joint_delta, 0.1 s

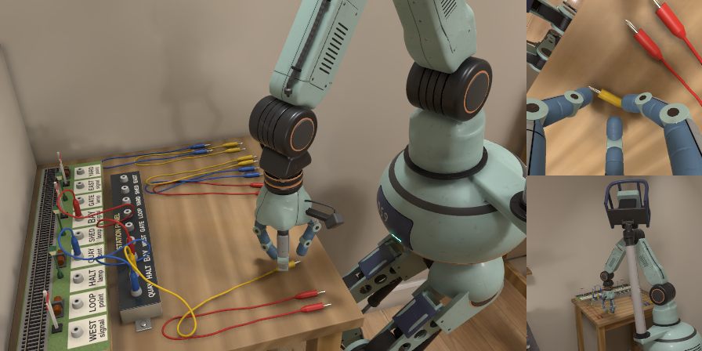R joints -23 17 121 -6 34 17, 341 154 33, -3 0 -100, 98 18 -3, 30, tips 0 -34 147, 15 9 147, -15 9 147. Torso joints 193. Base. Camera 557 744 612, -24 -80 -55, -96 29 0

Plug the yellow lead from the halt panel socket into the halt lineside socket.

R501514502497483504499t500500500i500500500m500500500 B500500500
